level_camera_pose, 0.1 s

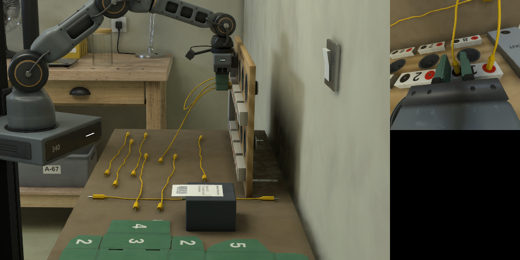R 87 362 1990, 1 100 0, 1 0 100, 23. Base. Camera 568, 0 25 97, 100 -1 0
R522590748501600500501500600023 B500500500

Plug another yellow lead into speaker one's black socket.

R520587747501600500502500600023
